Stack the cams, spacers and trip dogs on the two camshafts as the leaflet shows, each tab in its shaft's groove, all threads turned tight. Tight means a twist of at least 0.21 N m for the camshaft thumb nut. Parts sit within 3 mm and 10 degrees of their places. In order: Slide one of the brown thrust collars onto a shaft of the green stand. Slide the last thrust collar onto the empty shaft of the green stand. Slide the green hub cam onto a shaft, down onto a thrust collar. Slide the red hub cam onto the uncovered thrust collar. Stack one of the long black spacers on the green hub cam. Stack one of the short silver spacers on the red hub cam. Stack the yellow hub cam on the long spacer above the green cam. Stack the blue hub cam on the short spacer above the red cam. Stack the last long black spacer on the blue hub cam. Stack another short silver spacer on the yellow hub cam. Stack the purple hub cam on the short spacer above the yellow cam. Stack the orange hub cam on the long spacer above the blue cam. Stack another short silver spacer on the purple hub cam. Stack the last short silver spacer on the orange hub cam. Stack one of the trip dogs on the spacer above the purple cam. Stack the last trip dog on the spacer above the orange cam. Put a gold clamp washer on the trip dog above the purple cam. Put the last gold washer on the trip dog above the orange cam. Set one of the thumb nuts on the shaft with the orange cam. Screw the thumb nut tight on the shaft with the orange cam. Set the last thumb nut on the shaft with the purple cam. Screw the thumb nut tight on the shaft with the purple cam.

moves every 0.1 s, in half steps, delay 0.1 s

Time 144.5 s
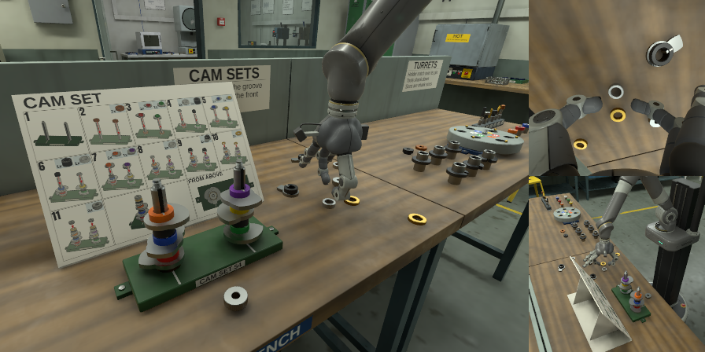C526 R541579402499600501482499598044t500465658i530624657m500533660r470625657e592436358

R499530498
R499536498
R500534500
R500522500
R500512500
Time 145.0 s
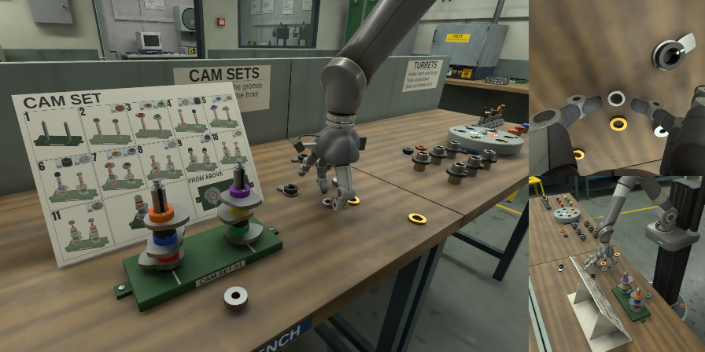C526 R541586401500600501482499598044t500465658i530624657m500533660r470625657e589440362

hold
R502502499
hold
hold
Rt500506500m500496500
Rt500507500m500495500
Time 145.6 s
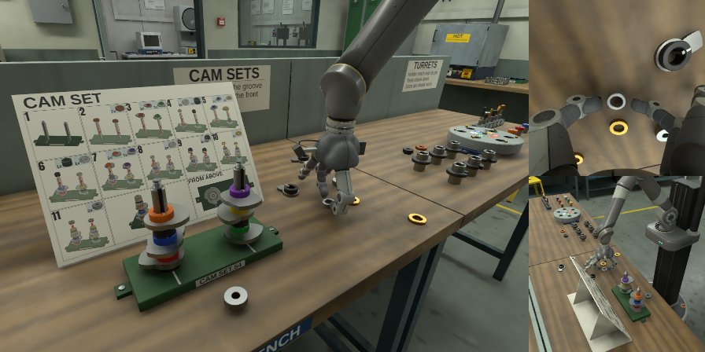C526 R541587401499600501482499598042t500466658i530624657m500532660r470625657e588440362

Rm500495500
Rt500504500m500495500
Rt500503500m500495500
Rm500495500
Rt500503500m500495500
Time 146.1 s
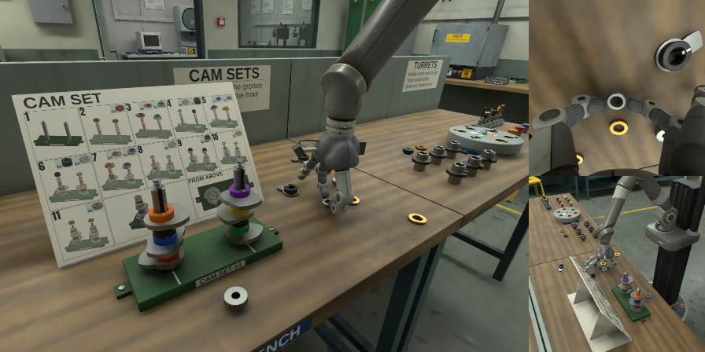C526 R541587401499600501482499598029t500473658i530624657m500524660r470625657e588440362

Rt500503500m500495500
Rt500504500m500495500
Rt500499499m500499499
R500500500t500501498i500498502m500496498r500497502
Rt500502498i500494505m500495497r500493506
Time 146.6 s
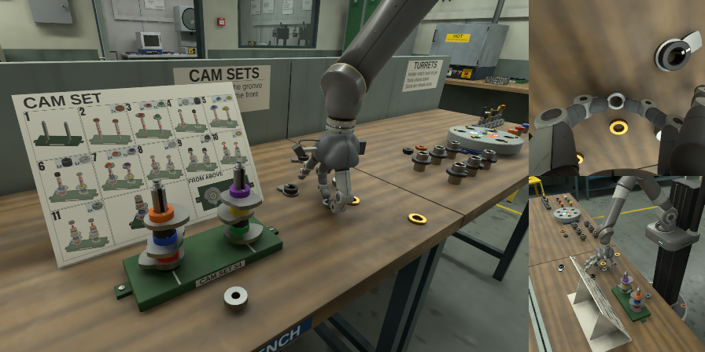C526 R541587401499600501482499598023t500474658i530624657m500520660r470625657e588440362

Rt500504498i500493506m500494498r500493506
Ri500492506r500492506
Rt500505498i500492506m500493497r500492506
Ri500492506r500492505
Ri500492505r500492505
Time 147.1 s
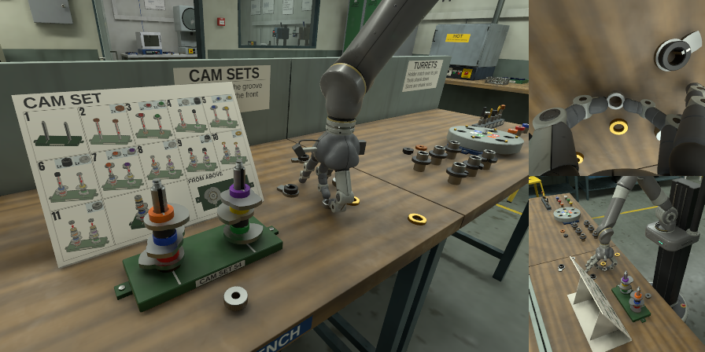C526 R541587401499600501482499598023t500474658i530612667m500520660r470612667e588440362

R500498500i500492505r500492505
R495484497i500493504r500492505
R490466493i500492504r500492505
R473444479r500491504
R455428465i500494503r500493503
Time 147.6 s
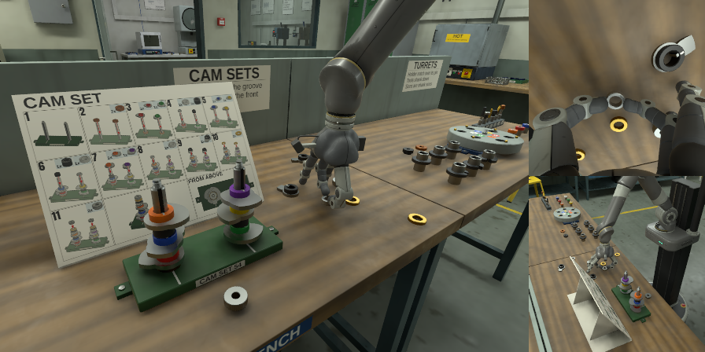C526 R539582400499600501482499598022t500474658i530601673m500520660r470601673e590437358

R439422453i500494503r500495502e503474453
R429420448e500478456
R426422446
R426422445
R426422445
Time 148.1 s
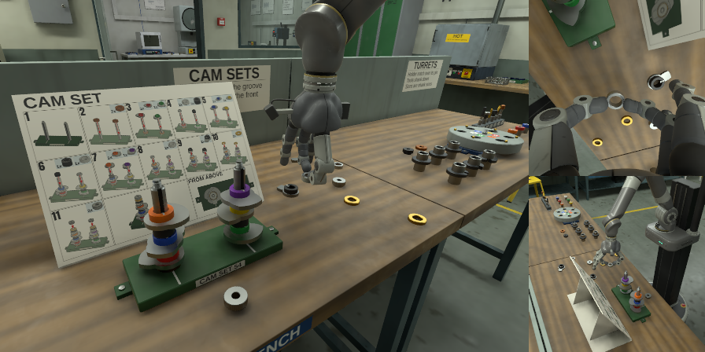C526 R521560386499600502482498598022t500474658i530595676m500520660r470595676e589431345

R426422445
R426422445
R426424445
R428428446
R434438451
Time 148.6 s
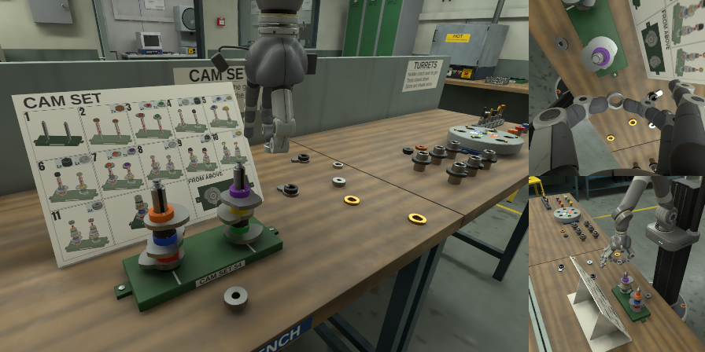C526 R500538371499600502482498598022t500474658i530595676m500520660r470595676e585430338

R450460463
R466480475
R482492489
R495500497
hold
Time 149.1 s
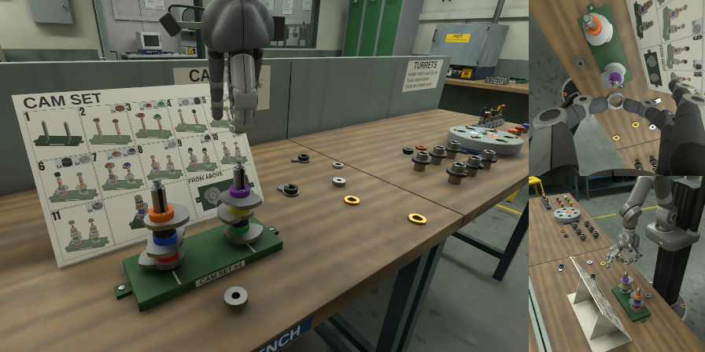C526 R490530363500600501482498598022t500474658i530595676m500520660r470595676e581431337

hold
R502522499
R502542499
R500550500
R500546500
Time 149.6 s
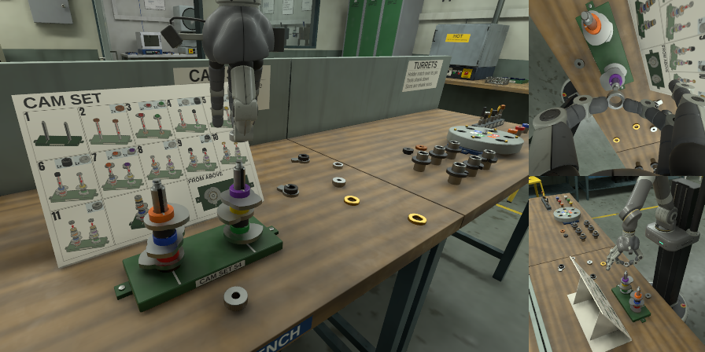C526 R490537363500600501482499598022t500474658i530595676m500520660r470595676e579432338

R502536499
R502524499
R500516500
R500516500e498504509
R501516502e498504509
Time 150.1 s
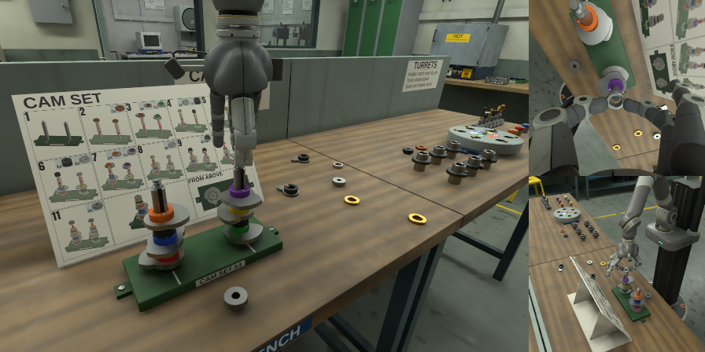C526 R490545363500600501482499598022t500474658i530595676m500520660r470595676e577434340

R501516502e497504505
R500516500e497504503
R499518498e495504506
R500524500
R500528500
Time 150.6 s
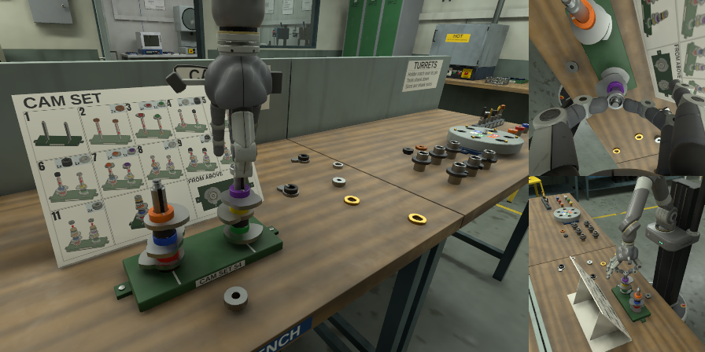C526 R490550363499600501482499598022t500474658i530595676m500520660r470595676e576435342

R500526500
R500520500
R502512499
R502506499
R500502500
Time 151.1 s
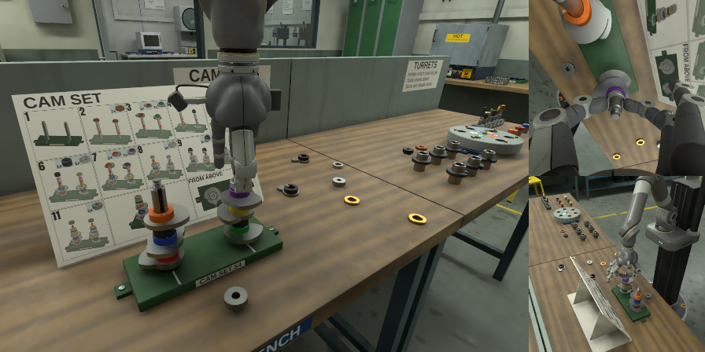C526 R490556363500600501482499598022t500474658i530595676m500520660r470595676e574437343

hold
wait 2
Rt500503499m500496499
R500502500t500501500m500499500
R500500500t500498500m500502500
Rt500497500m500503500
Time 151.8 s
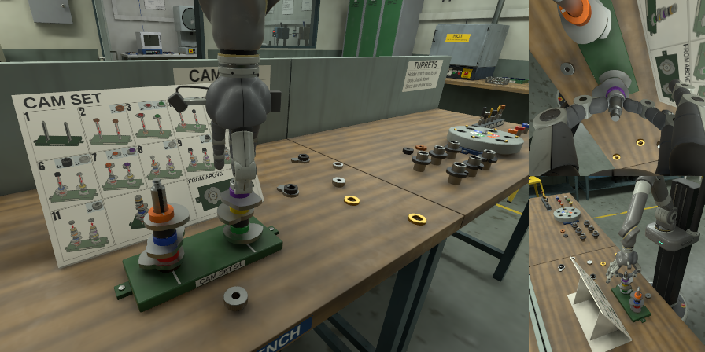C526 R490556363499600501482499598023t500474658i530595676m500520660r470595676e574437343

R500498500t500495500i500502499m500506500r500502499
R502496501t500491501i500516492m500511500r500514493
R511488509t500493500i500520488r500520489
R525484520i500520487r500516490
R547490539i500511491r500515489
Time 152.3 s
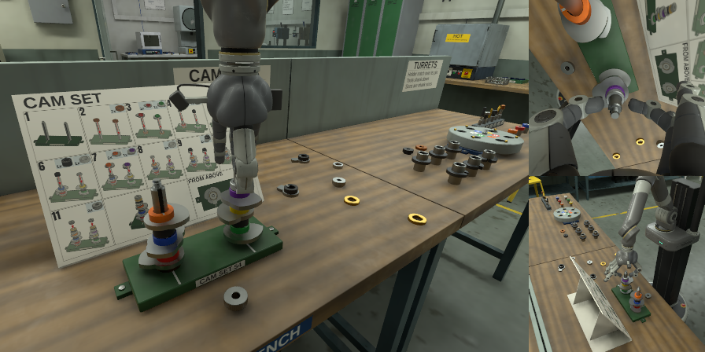C526 R492554364499600501482499598041t500466658i530611668m500531660r470610668e576435343

R569502557i500510492r500511491
R583512570i500509492r500508494
R589518576i500508493r500505496
R591522578
R591524578t500501500
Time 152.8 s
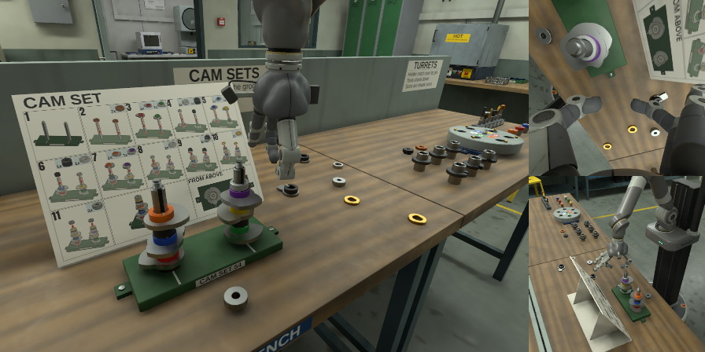C526 R512556382499600501482499598044t500465658i530622659m500532660r470624657e588431346

R589522578i500502498
R585522584e532504530
R578524590e528512540
R572524596i500502498e521518544
R562524599e515522550
